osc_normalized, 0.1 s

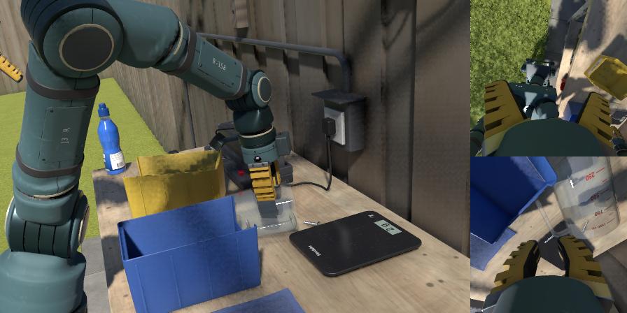R 45 -574 155, 0 -13 -99, 83 -55 7, 30. L 458 -79 379, 0 0 -100, 0 -100 0, 87. Camera -683 -286 506, 90 -28 -34, -33 -94 -11

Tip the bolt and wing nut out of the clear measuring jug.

[-0.004, -0.006, -0.064, 0.008, -0.011, 0.121, 0.36, 0.000, 0.000, 0.000, 0.000, 0.000, 0.000, -1.00]
